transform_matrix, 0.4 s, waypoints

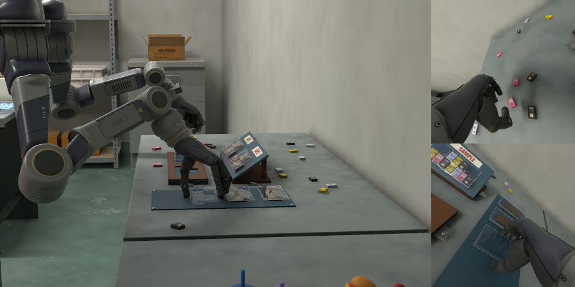R 472 -190 18, 0 0 -100, 100 -4 0, 62, tips 15 8 125, 21 84 125, 4 85 125, -13 86 122, -27 85 110. L 466 465 32, 0 0 -100, -88 -47 0, 17, tips 17 -25 106, 17 -69 108, 6 -44 75, -10 -40 66, -22 -39 60. Base. Camera 374 -1601 407, 9 98 -19, 100 -9 0
right matrix: 0.038 0.999 0.003 0.472 0.999 -0.038 -0.002 -0.190 -0.001 0.003 -1.000 0.018; gripper: 0.062; thumb: 0.015 0.008 0.125; index: 0.021 0.084 0.125; middle: 0.004 0.085 0.125; ring: -0.013 0.086 0.122; little: -0.027 0.085 0.110
left matrix: 0.472 -0.882 0.000 0.466 -0.882 -0.472 0.002 0.465 -0.001 -0.001 -1.000 0.032; gripper: 0.017; thumb: 0.017 -0.025 0.106; index: 0.017 -0.069 0.108; middle: 0.006 -0.044 0.075; ring: -0.010 -0.040 0.066; little: -0.022 -0.039 0.060
base: 0.000 0.000 0.000

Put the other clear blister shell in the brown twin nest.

right matrix: 0.038 0.999 0.002 0.472 0.999 -0.038 -0.001 -0.190 -0.001 0.002 -1.000 0.017; gripper: 0.042; thumb: 0.016 0.009 0.125; index: 0.022 0.083 0.125; middle: 0.004 0.082 0.125; ring: -0.013 0.078 0.122; little: -0.028 0.085 0.109
left matrix: 0.472 -0.882 0.000 0.467 -0.882 -0.472 0.002 0.465 -0.002 -0.001 -1.000 0.032; gripper: 0.018; thumb: 0.017 -0.024 0.107; index: 0.017 -0.070 0.108; ring: -0.010 -0.041 0.066; little: -0.021 -0.039 0.060
